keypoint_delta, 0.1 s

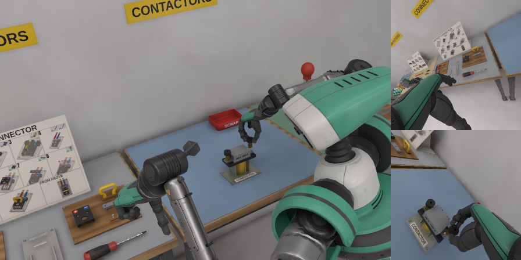R 132 761 1187, -1 100 1, -76 -2 65, 18, tips 14 29 124, 24 62 125, 6 63 125, -10 43 56, -22 42 51. L -165 596 627, 0 100 0, 81 0 -59, 96, tips 15 12 123, 23 -106 124, 6 -106 125, -10 -40 66, -21 -39 60. Base. Camera 896, -5 51 86, 100 9 0

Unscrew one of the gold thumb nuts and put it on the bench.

R521481516486500508516501494t501509498i499495499m500495498r500500500l501499501 L500500500t500500500i500500500r500500501l501500500 B500500500
